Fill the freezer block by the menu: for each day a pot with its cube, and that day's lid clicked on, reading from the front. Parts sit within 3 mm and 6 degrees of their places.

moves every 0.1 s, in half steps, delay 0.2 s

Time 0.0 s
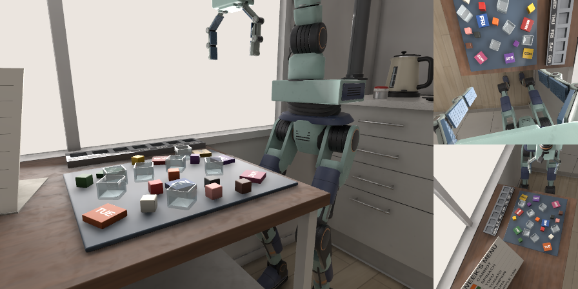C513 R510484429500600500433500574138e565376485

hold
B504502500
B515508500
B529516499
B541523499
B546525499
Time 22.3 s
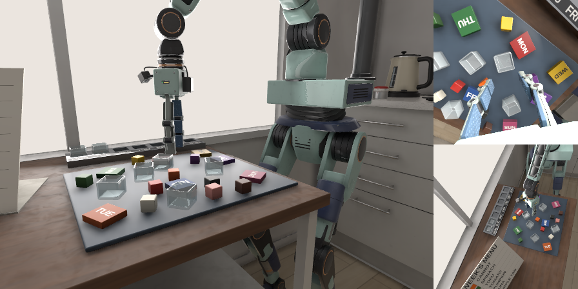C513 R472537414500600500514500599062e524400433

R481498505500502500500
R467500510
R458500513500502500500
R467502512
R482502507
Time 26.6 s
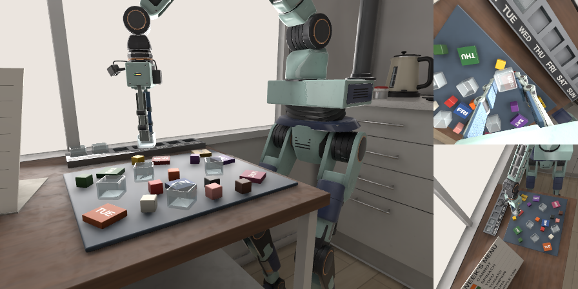C513 R445532434501600500486500599042e508407449

R420502577500462500500
R430508568499466502500
R448516552499474502500
R467518532499484502500
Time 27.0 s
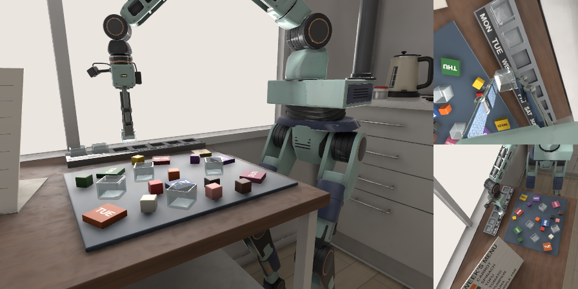C513 R427533452501600500457500590042e498416460

R483516515499492502500
R493510506
R497508501
R500504500
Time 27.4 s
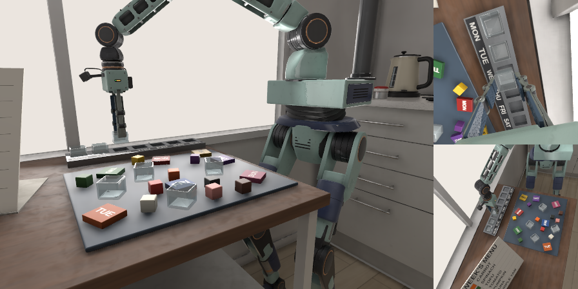C513 R421536458501600500447501585042e495421464

hold
hold
hold
hold
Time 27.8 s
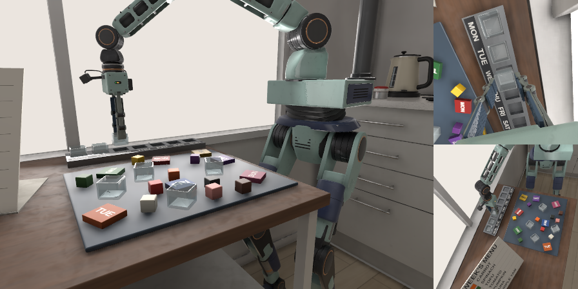C513 R421537458500600500447500585042e495421464

R500508500
R500516500
R500520500
R500520500
R500520500
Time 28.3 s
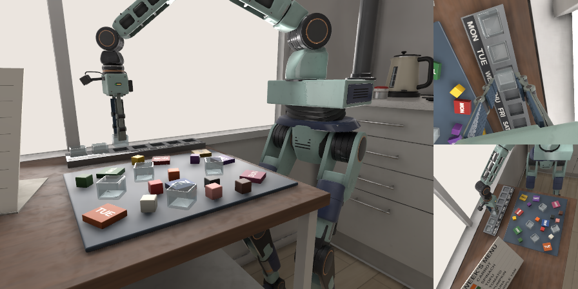C513 R421539458500600500447500585042e494423463

R500520500
R500514500
R500510500
R500506500
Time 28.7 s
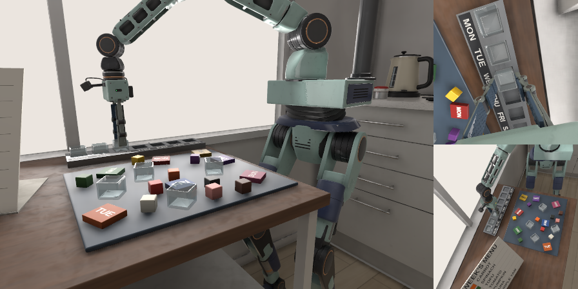C513 R421543458500600500447500585042e493425463

hold
hold
R502502501500500500519
hold
hold
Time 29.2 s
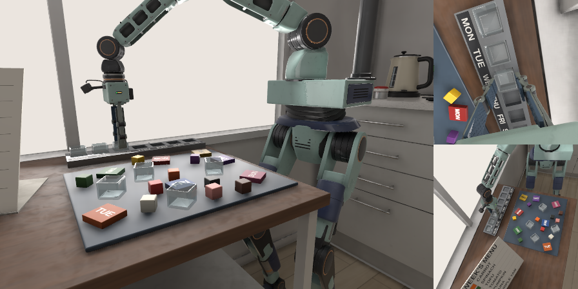C513 R421544458500600500447500585042e493425463

hold
hold
hold
hold
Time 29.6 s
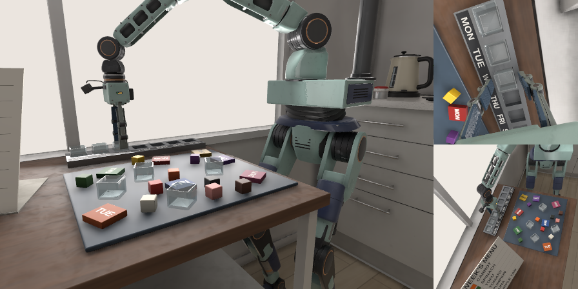C513 R421545458500600500447500585062e493425463

hold
R500488500
R501476498
R505464487500502500500
R514458473500504500500
R530464445500510500500
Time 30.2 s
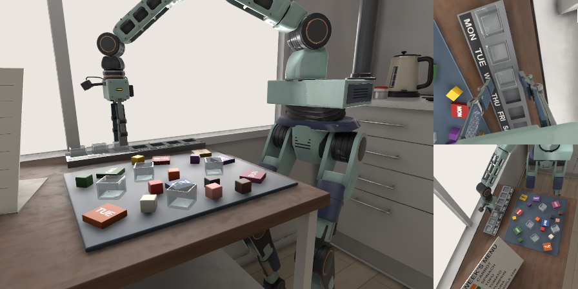C513 R421540457500600500448500585062e494422463

R545478424500514500500
R557490402503516499500
R563498392503518499500
R566500385500518500500
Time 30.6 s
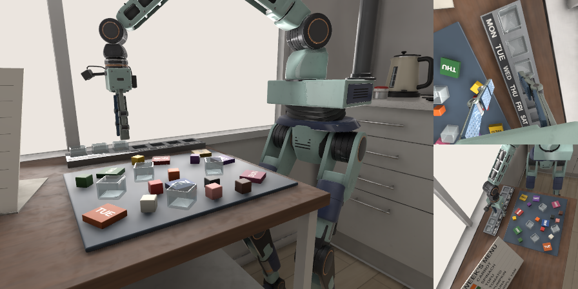C513 R430534441500600500456500590062e501415454

R565500388500518500500
R565502387500520500500
R565506388500520500500
R557510407500516500500
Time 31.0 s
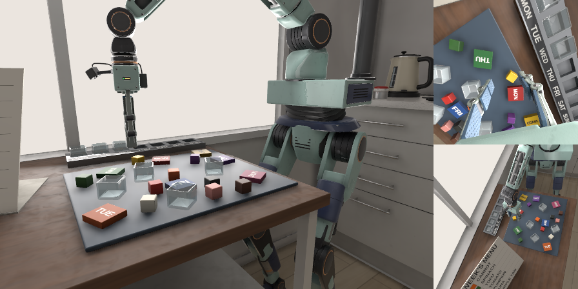C513 R445535416499600500470499595062e510411439

R544510427499512497500
R527508453499508497500
R513506475
R505502493
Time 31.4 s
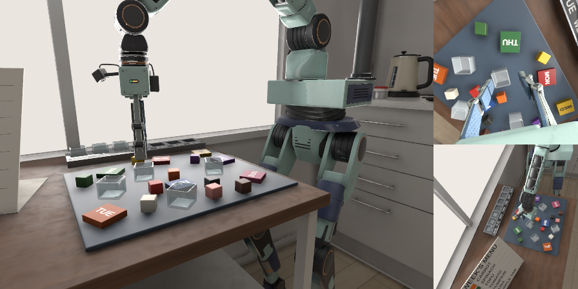C513 R455537399500600501480499598062e515412429

R501500498
hold
hold
hold
hold
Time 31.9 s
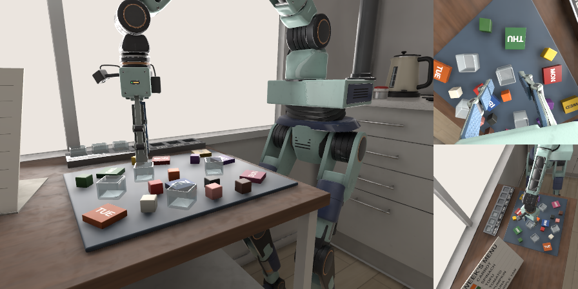C513 R455537398500600500480500598062e515412429

hold
R501500503
hold
R500500500
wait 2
R500510500
R500520500
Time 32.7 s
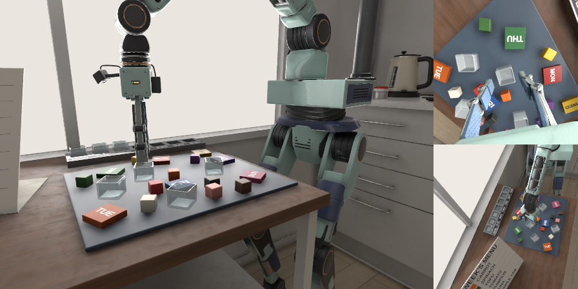C513 R455537398500600500480500598062e515412429

R500528500
R500530500
R500524500
R500520500
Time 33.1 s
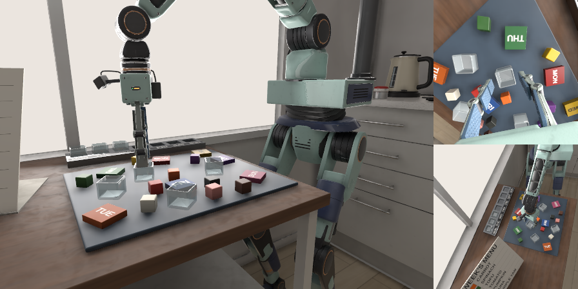C513 R455542398500600501480500598062e514415428

hold
hold
R500500500
hold
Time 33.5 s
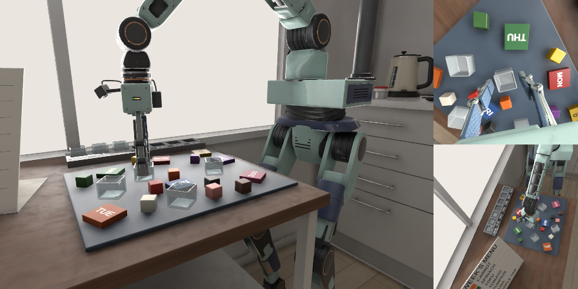C513 R455545398500600500480500598062e513417428

R500500500499502502460
R500500500499502502460
R500500500500500500460
R500500500500500500460
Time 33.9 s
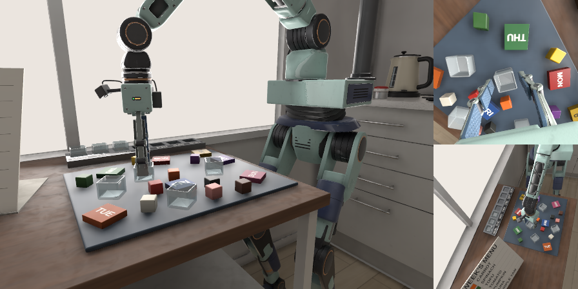C513 R455545398500600500481500598055e513417428

R500500500500500500460
R500500500500500500490
R500500500500500500490
R500500500500500500490
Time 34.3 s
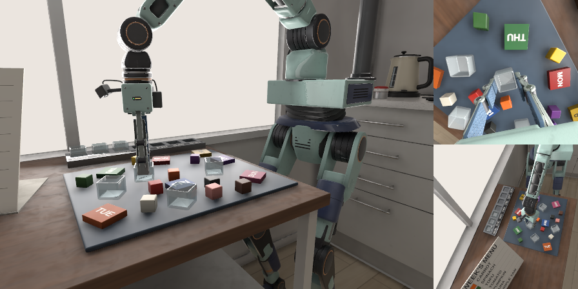C513 R455545398500600500481500598042e513417428

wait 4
R500488500
R500474500
R497460507500498500500
R494454519501496498500
R487456542501494498500
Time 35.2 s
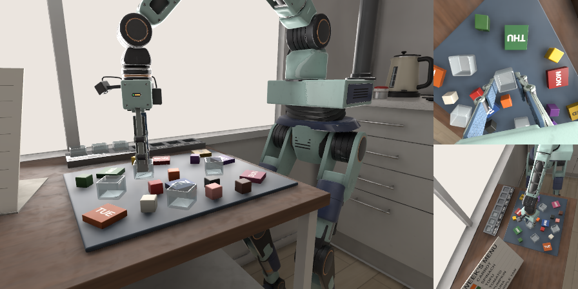C513 R455541398500600500480500598042e515413429

R479466565500492500500
R472480588500488500500
R468494602500484500500
R465502609501484498500
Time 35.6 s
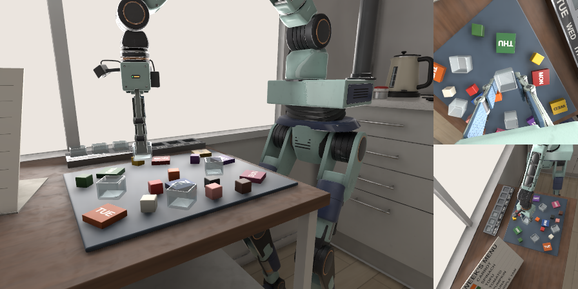C513 R452532409499600500475500597042e514407438

R463500613500484500500
R464500611500484500500
R465500613500484500500
R465500609500484500500
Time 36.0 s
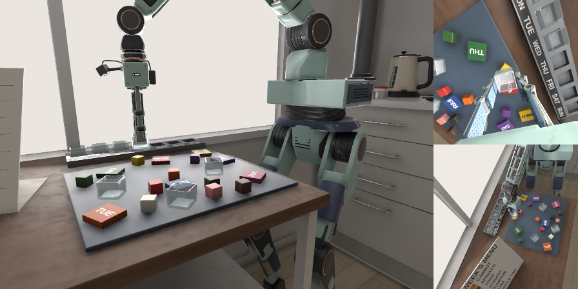C513 R444532434500600500463500593042e508406452

R465502609502484501500
R471508590502486501500
R477514569500490500500
R487518542502494501500
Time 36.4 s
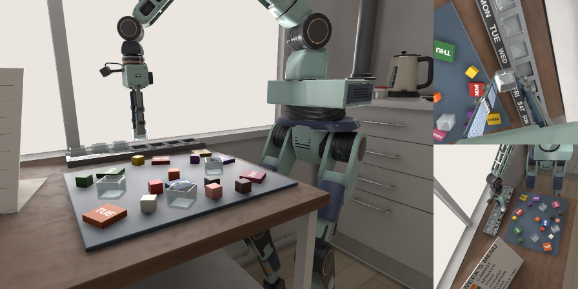C513 R436533458500600500452500588042e503408464

R492516523501496503500
R499512508
R501508503
hold
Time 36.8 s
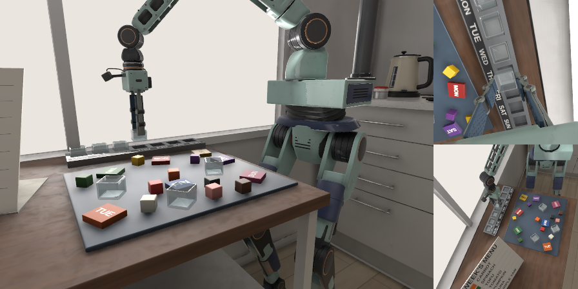C513 R434536466500600500448500585042e501410468

hold
hold
R500508500
R500516500
R500520500
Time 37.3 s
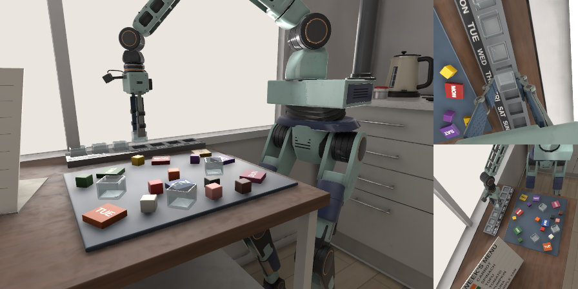C513 R434537466499600500448499585042e500411468

R500520500
R500520500
R500518500
R500516500
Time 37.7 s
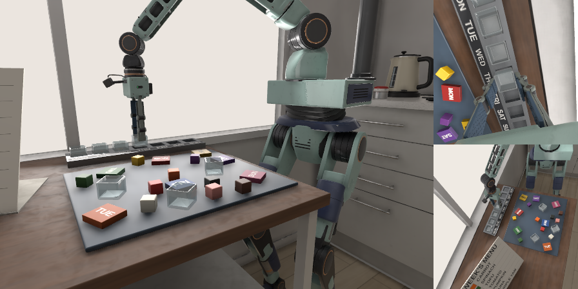C513 R434542466499600500448499585042e499413468

R500512500
hold
hold
R500502500498500499519
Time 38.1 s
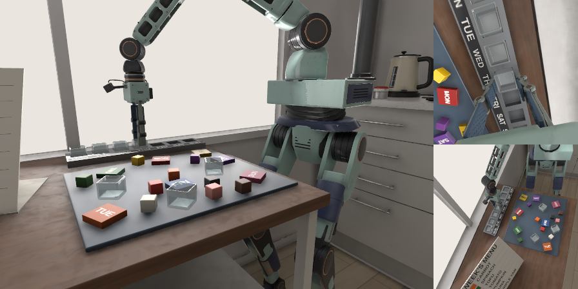C513 R434545466499600500448499585042e498415467

hold
hold
R501500498
hold
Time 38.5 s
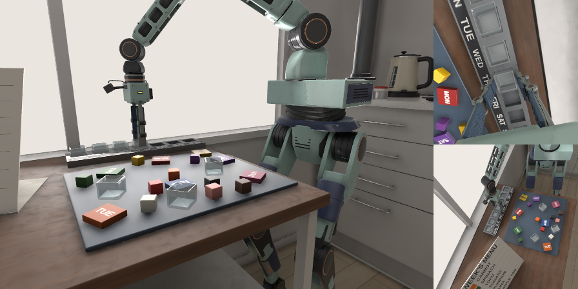C513 R434545466500600500448500585060e498415468

hold
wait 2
R500488500
R501474498
R507462494
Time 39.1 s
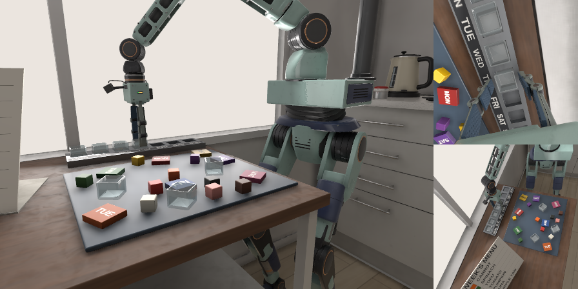C513 R434545466500600500448500585062e498414468

R514458488500502500500
R531466472500508500500
R550480454501512498500
R568490436503514499500
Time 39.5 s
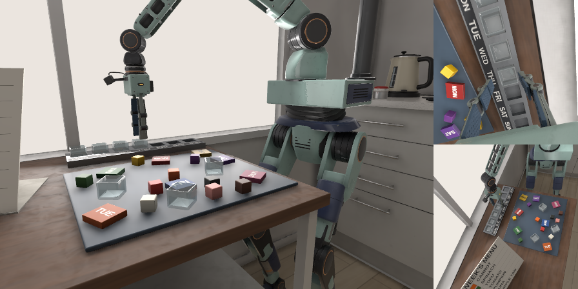C513 R436536464499600499449500586062e503408466

R581496426503516499500
R585498423500516500500
R587500422500516500500
R587500422501518498500
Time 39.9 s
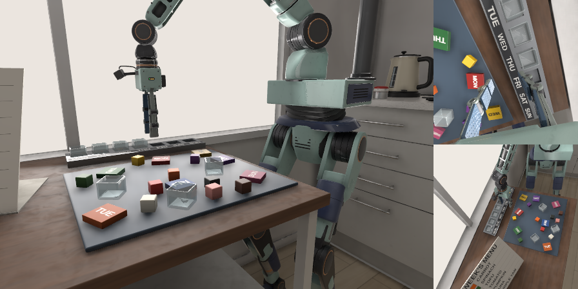C513 R452535449499600500459499591062e512400456

R588500420499518497500
R588500420498518499500
R587500422501518498500
R586502419501518498500
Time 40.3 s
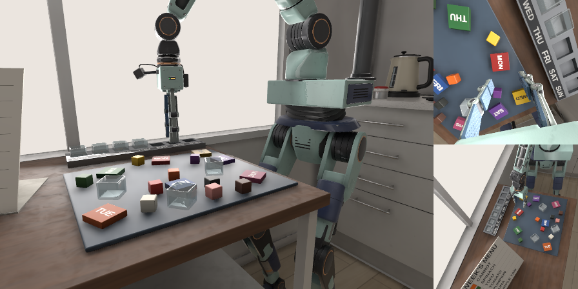C513 R471535432499600500472500596062e523394446

R582506424500516500500
R573508435500514500500
R557508448499510497500
R536508465499506497500
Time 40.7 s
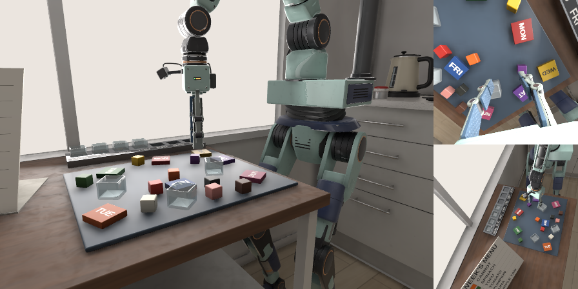C513 R490535415499600501485499599062e534393435

R518506484498504499500
R509502493
hold
R500500500
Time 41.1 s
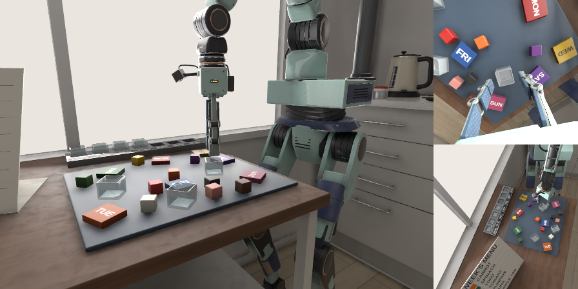C513 R497537408500600500490500599062e536393433

hold
hold
R498510499
R499520497
R500530500
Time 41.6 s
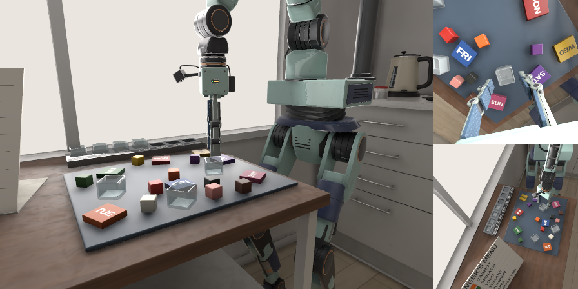C513 R497537408500600500490500599062e536393432

R500532500
R500526500
R500518500
R500510500
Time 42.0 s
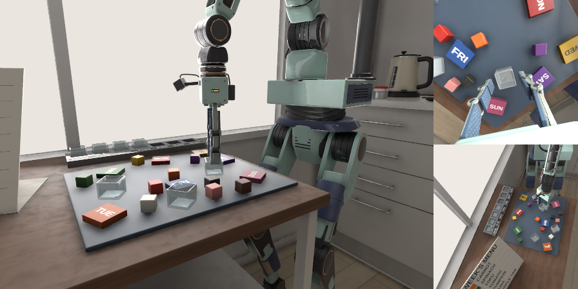C513 R497544408500600500489500599062e532397430

hold
hold
hold
R500500500500500500460
